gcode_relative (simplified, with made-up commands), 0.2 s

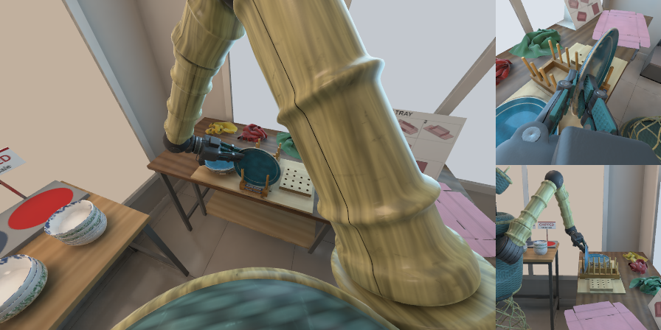R 644 -73 185, 4 -89 -45, -96 9 -26, 14. Base. Head -11 43. Camera 132 -16 610, 72 -14 -68, -19 -98 0

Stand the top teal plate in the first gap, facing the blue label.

G91 G1 X-0.3 Y22.3 Z10.5 A0.1 B0.3 C0.5 S14.0
